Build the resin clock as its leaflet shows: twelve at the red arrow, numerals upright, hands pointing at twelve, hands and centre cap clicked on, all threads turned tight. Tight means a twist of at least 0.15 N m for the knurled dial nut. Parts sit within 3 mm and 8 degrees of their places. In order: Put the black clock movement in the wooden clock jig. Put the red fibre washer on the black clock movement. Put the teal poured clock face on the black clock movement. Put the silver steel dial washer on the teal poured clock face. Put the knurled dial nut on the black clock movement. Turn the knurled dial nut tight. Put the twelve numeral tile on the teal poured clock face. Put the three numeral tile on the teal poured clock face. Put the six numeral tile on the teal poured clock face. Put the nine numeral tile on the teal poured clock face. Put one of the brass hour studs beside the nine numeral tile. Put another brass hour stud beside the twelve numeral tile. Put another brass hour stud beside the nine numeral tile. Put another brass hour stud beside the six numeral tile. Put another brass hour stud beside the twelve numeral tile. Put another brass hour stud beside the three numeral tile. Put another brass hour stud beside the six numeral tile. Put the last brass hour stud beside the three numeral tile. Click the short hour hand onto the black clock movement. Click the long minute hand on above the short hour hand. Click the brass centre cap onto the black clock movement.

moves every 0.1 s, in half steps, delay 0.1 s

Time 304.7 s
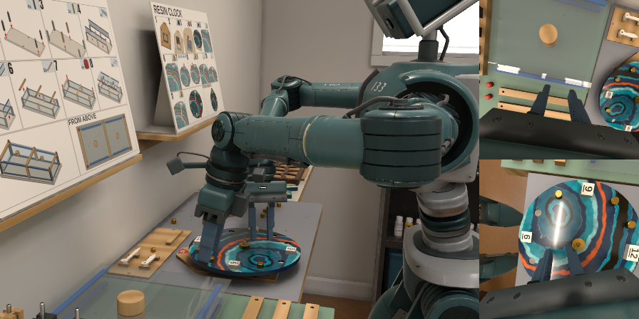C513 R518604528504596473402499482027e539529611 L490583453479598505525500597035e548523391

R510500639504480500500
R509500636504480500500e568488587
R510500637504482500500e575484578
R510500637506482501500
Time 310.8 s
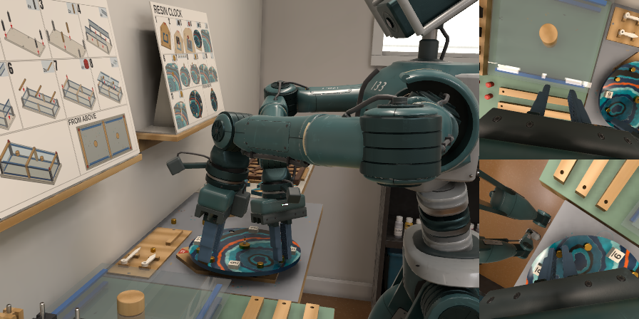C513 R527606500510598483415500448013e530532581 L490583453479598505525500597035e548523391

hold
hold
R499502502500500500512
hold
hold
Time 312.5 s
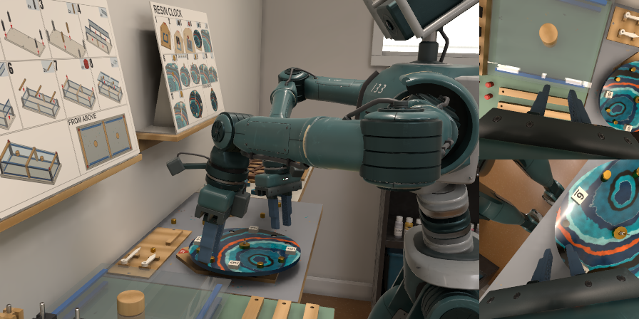C513 R530603542509599489425499434028e541525615 L490583453479598505525500597035e548524391

R507504635504486504500
R506504632504486504500
R506504632505484503500
R506502632505484503500
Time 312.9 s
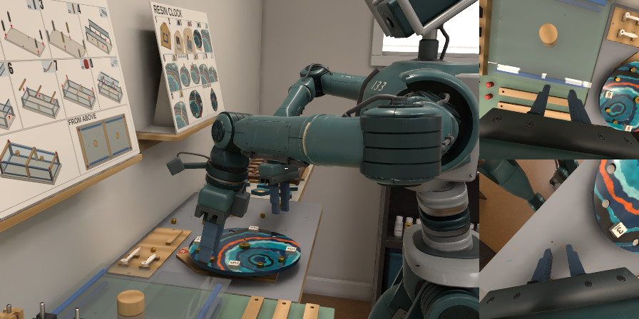C513 R531603571506600492432499426028e560522635 L490583453479598505525500597035e548523391

R505502634506486505500
R506502632504486504500e598500542
R506504632504486504500e595498534
R505510625504484504500e584506524 Le500500500
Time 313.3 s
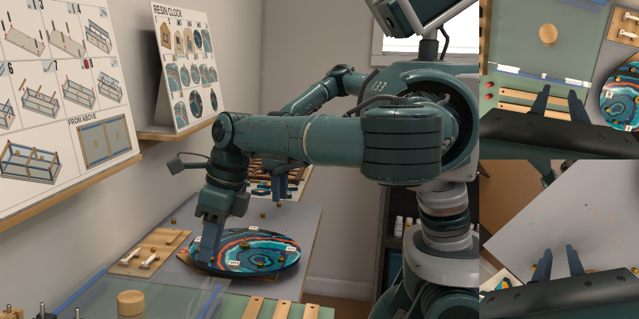C513 R533604603503600496442499419028e587523648 L490583453479598505525500597035e548523391

R505520607504484504500
R502530577504484504500
R501532538504486504500
R499526511503490504500
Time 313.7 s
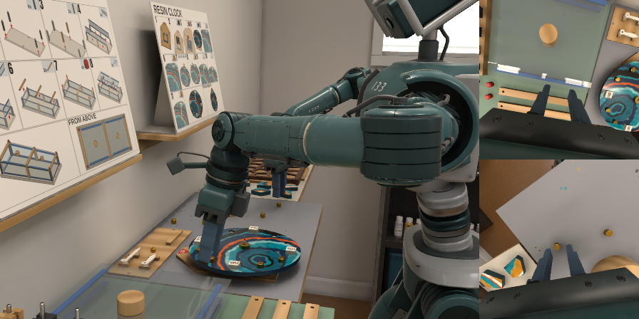C513 R534608619500600499450499413028e596525650 L490583453479598505525500597035e548523391

R499514502
R497504501502500501500
R500500500
hold
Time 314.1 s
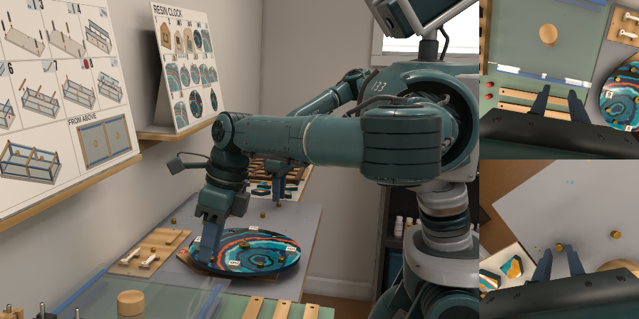C513 R533611620499600500453500412028e596526650 L490583453479598505525500597035e548523391

R501502498
R503510499
R503518499
R502520501
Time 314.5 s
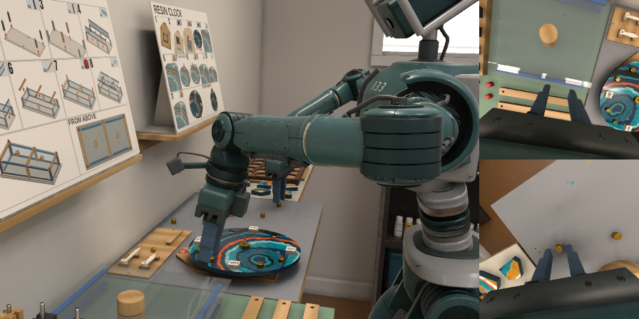C513 R534613620499600500453500412028e595526650 L490583453479598505525500597035e548523391

R500516500
hold
hold
R500500500500500500472
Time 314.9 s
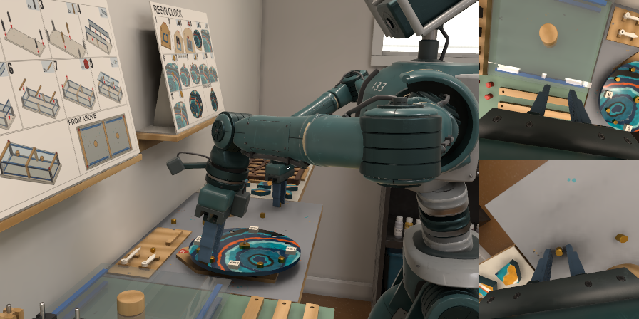C513 R534615620499600500453500412028e595527650 L490583453479598505525500597035e548523391

hold
hold
hold
hold
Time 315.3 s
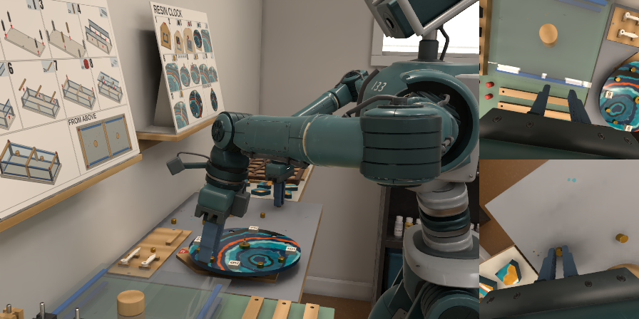C513 R534615620499600500453500412013e595527650 L490583453479598505525500597035e548523391

hold
R500488500
R499472497
R494450486
R484436470
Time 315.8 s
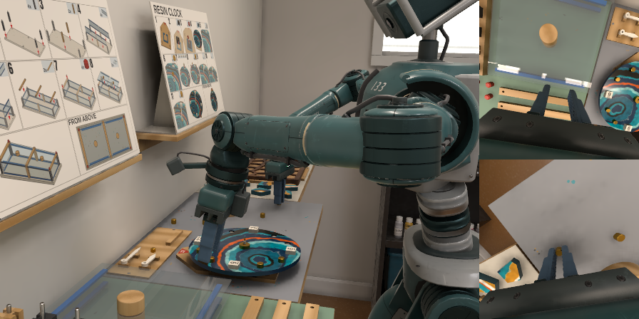C513 R534612620499600500453500412013e596526650 L490583453479598505525500597035e548523391

R467450437
R448472407
R441492390
R441500390
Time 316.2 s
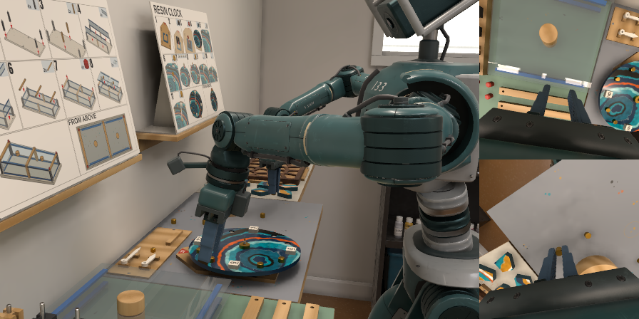C513 R527602607499600500453500412013e586523648 L490583453479598505525500597035e548523391

R441500388e390492443
R441500390e396494435
R439500389e400498423
R441500390
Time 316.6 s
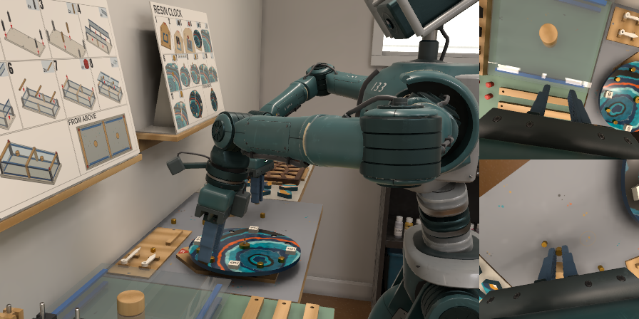C513 R514602584500600500453500412013e562522636 L490583453479598505525501597035e548523391

R441500390
R441500390
R441500390
R441500393
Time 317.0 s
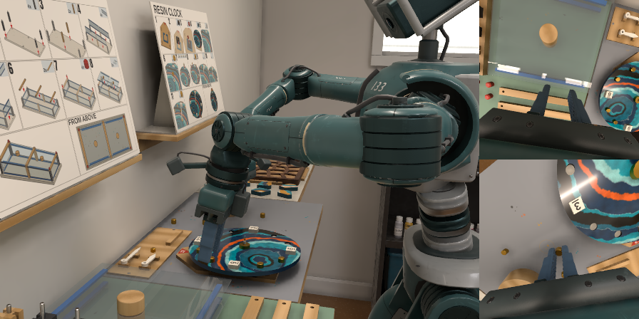C513 R500602557500600500453500412013e540524612 L490583453479598505525501597035e548523391

R448500403
R458502419
R469508449
R485516477
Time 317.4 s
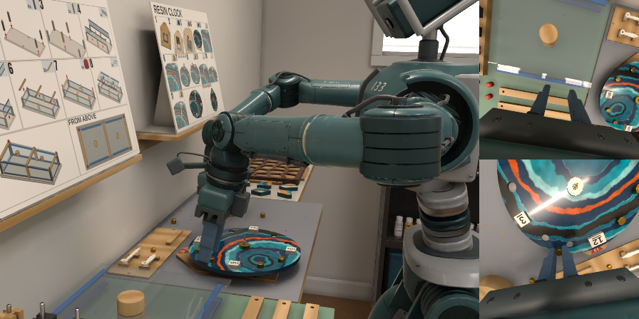C513 R490602539500600500453500412013e533527598 L490583453479598505525501597035e548523391

R494512495
hold
hold
R500500500
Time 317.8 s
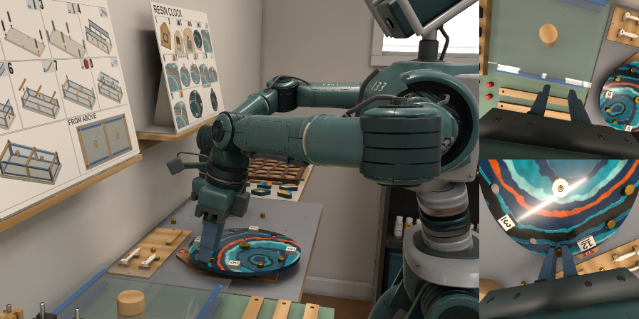C513 R488604536499600500453500412013e532529594 L490583453479598505525500597035e548523391

R500502500
R500504500
R499508502
R500510500
R500512500
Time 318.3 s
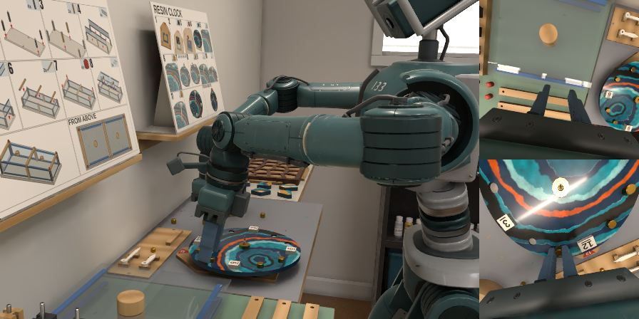C513 R488606536500600500453500412013e532530594 L490583453479598505525500597035e548523391

R500512500
R500508500
hold
hold
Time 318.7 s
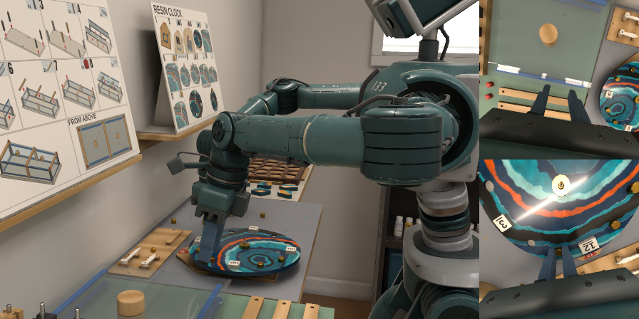C513 R488607536499600500453500412013e532531594 L490583453479598505525500597035e548523391

R500500500
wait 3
R500500500500500500512
hold
hold
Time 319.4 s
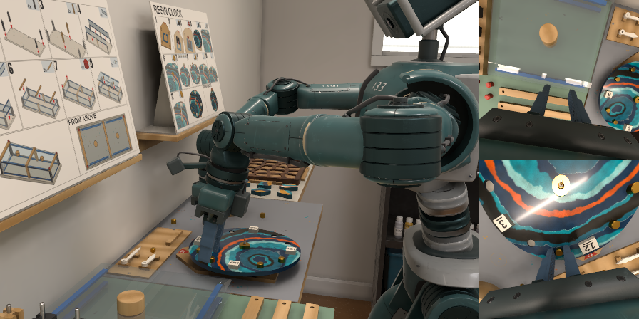C513 R488607536499600500453500412022e532530594 L490583453479598505525500597035e548523391

hold
R500498500
R500490500
R504480506
R514468525500500500503
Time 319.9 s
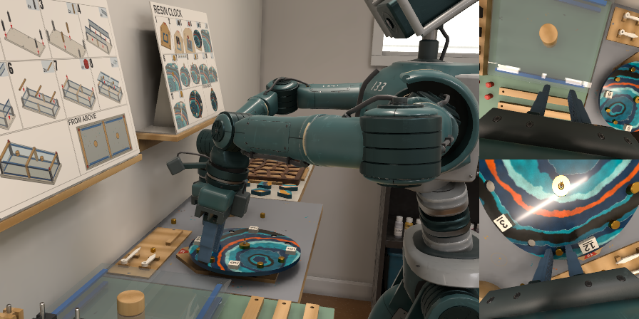C513 R488606536500600500453500412025e532530594 L490583453479598505525500597035e548523391

R527464549
R541478579
R552498597
R559508607
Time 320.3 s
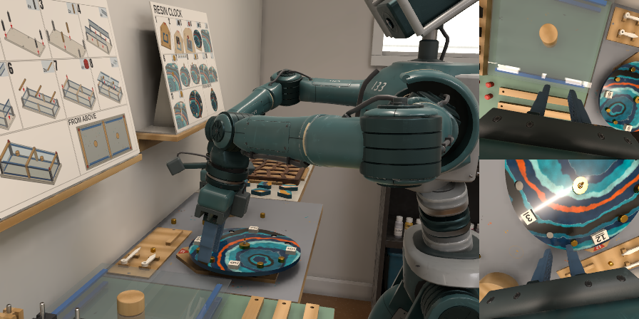C513 R495600548499600500453499412028e539525611 L490583453479598505525500597035e548523391

R560508608
R560508608
R558508609e577490583
R558510609
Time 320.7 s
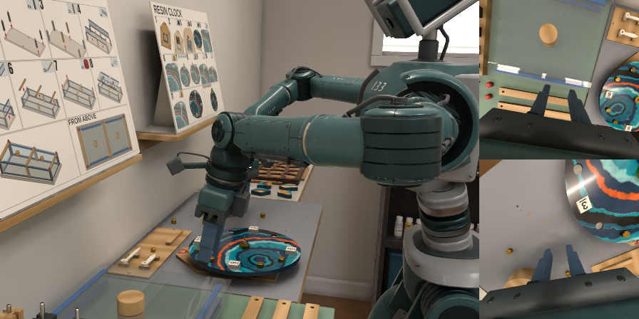C513 R506602568499600500453499412028e550524626 L490583453479598505525500597035e548523391

R556510604
R549522587
R537532565
R522536537
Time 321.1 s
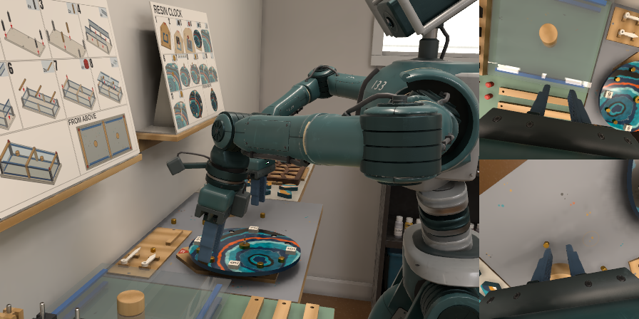C513 R519606591499600500453499412028e571525642 L490583453479598505525500597035e548523391

R509530513
R501518503
hold
hold
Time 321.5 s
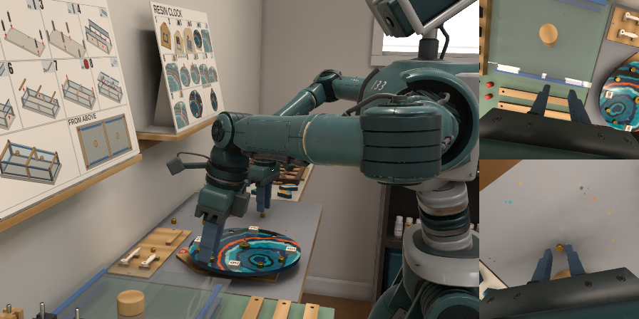C513 R521611595499600500453500412028e572527643 L490583453479598505525500597035e548523391

hold
R497508501502500501500
R497516501
R500520500
R500518500
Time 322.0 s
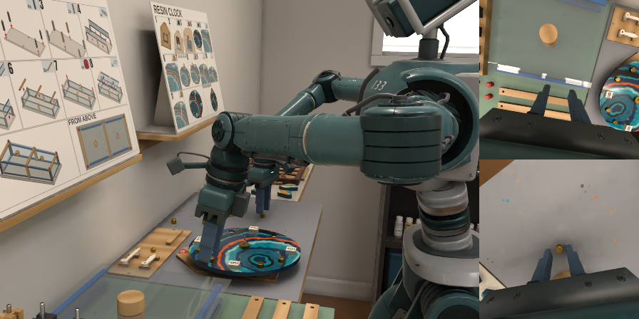C513 R520612595499600501453500412028e571527642 L490583453479598505525500597035e548522391

R500512500
hold
hold
R500500500500500500472
hold
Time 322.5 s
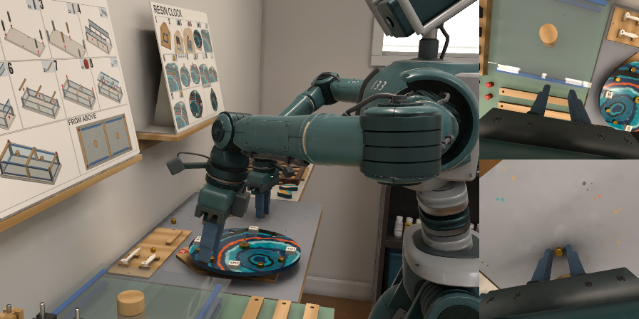C513 R520615595499600501453500412028e570529642 L490583453479598505525500597035e548522391

hold
hold
hold
hold
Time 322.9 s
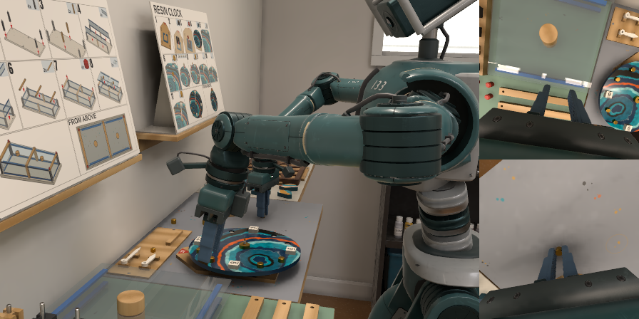C513 R520615595499600501453500412012e570529642 L490583453479598505525500597035e548522391

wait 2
R500486500
R499472497
R494450486e498474499 Le499500502
R487436467e483468489
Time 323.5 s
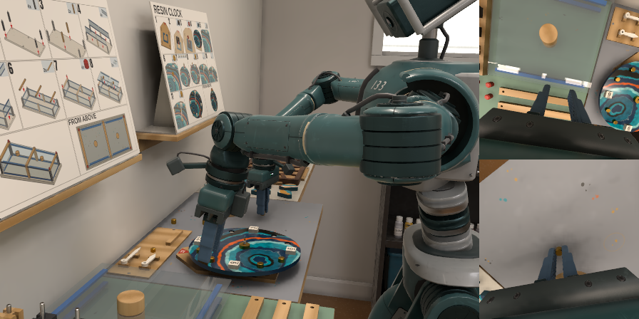C513 R520612595499600501453500412013e571528642 L490583453479598505525500597035e548522391

R473448433e451476469
R461474403e418488444
R454492386e407498427
R451498382e412504421
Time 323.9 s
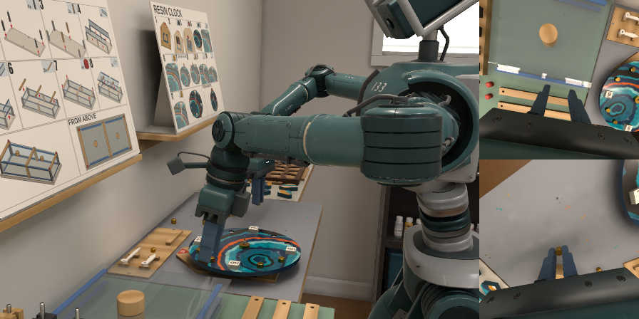C513 R515602582499600501453501412013e561523636 L490583453479598505525500597035e548523391

R451500382e417508410
R454498386
R459500397
R465502413
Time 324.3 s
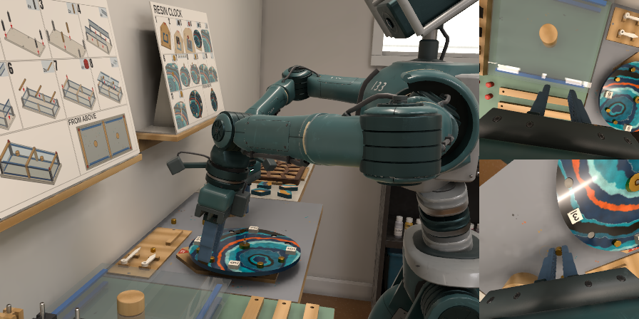C513 R505602557500600501453501412013e543524617 L490583453479598505525501597035e548523392

R477510444
R489516472
R495512493
hold
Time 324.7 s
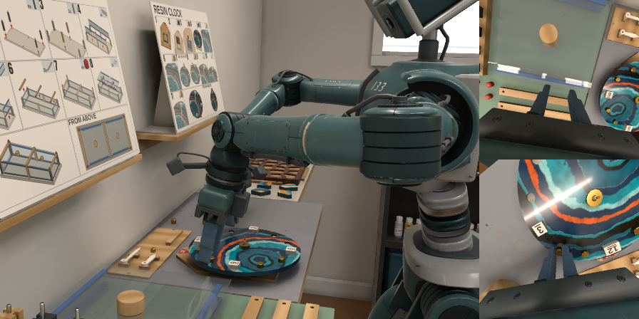C513 R499604543499600501453500412013e536527605 L490583453479598505525500597035e548523392

hold
hold
R500502500
R503506499
R503510499
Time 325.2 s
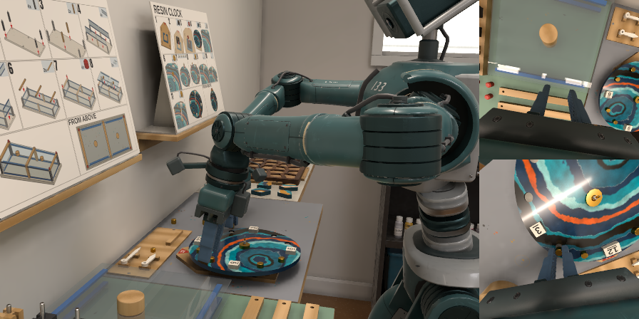C513 R499604543499600501453500412013e536527605 L490583453479598505525500597035e548523391

R502512501
R500512500
R500510500
R500508500
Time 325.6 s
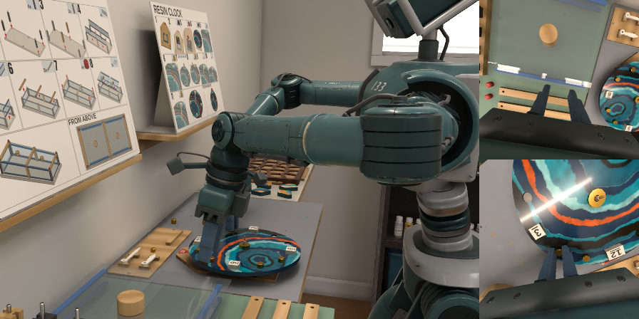C513 R500607543499600501453500412013e536529605 L490583453479598505525500597035e548523391

hold
hold
R500504500500502500512
hold
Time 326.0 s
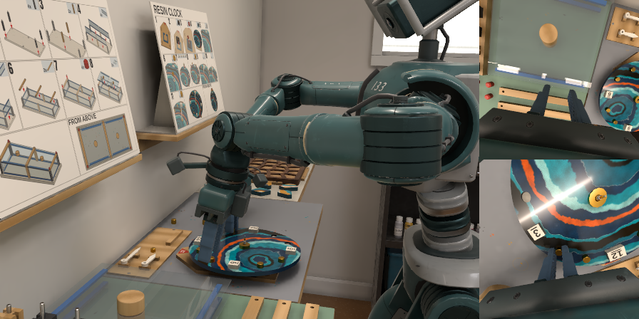C513 R500607543499600501453500412013e536529605 L490583453479598505525500597035e548523391

hold
hold
R500500500
R500494500
R499484502501500503500
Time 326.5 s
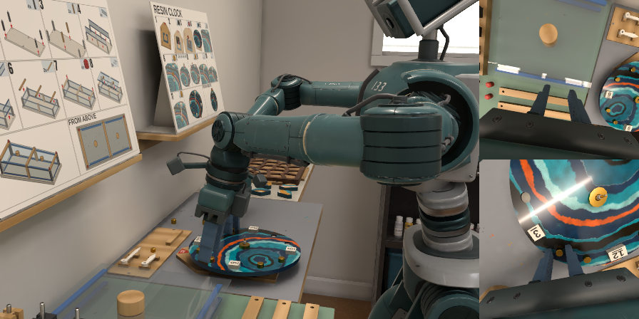C513 R500607543499600501452500412025e536529605 L490583453479598505525500597035e548523391

R490470515503500508503
R480462537507500512500
R464472565509500518500
R450494587510500521500
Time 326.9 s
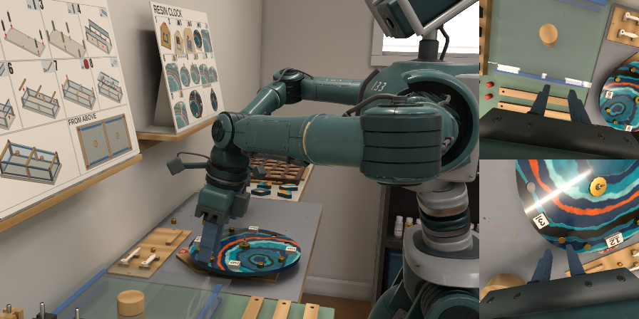C513 R497601549492600504452500412028e537525607 L490583453479598505525500597035e548523391

R442510603510500521500
R441514607512500521500
R448518592511500519500e519500529
R459528574508500515500
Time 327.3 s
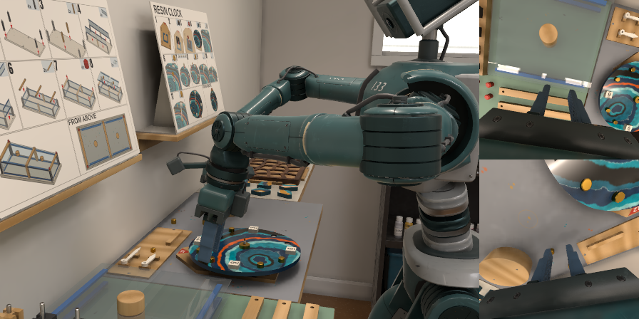C513 R485603570477597512452499412028e542524617 L490583453479598505525500597035e548523391

R472532548505500512500
R488532521
R497520505
R500508500
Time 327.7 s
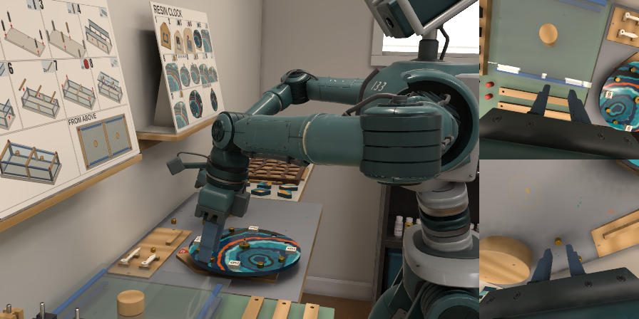C513 R480609578471595515452499412028e544526619 L490583453479598505525500597035e548523391

hold
hold
R501502498
R501508498
R499516497501498498500
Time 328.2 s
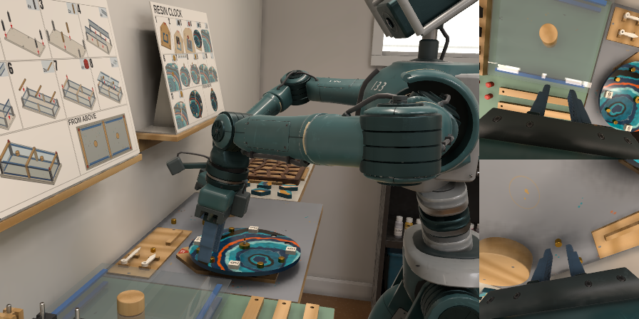C513 R480610578471595515452499412028e544527619 L490583453479598505525500597035e548523392

R498520499
R500520500
R500512500
R500504500
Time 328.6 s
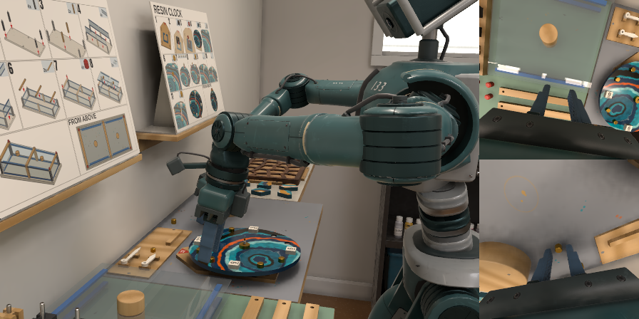C513 R480614578472595515453500412028e543529618 L490583453479598505525500597035e548523392

hold
R500500500500500500472
hold
hold
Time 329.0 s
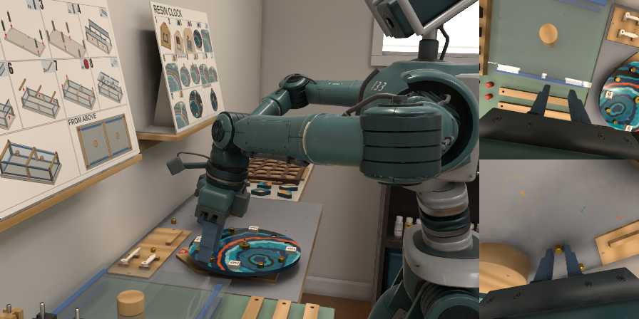C513 R480614578472595515453500412014e543529618 L490583453479598505525500597035e548523392

hold
hold
hold
R500486500
R504470497
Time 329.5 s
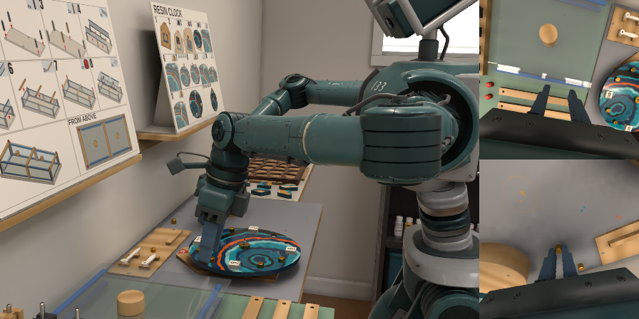C513 R480614578472595515453500412012e543529618 L490583453479598505525500597035e548523392

R513446487
R530434470
R556450445
R579478421
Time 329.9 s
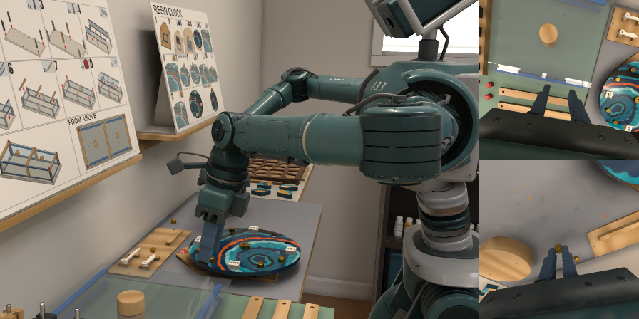C513 R484602574471595515453500412012e545522619 L490583453479598505525500597035e548523392

R590494408e481488471
R593498407e474488458
R593502407e469500449
R593502407e468506439
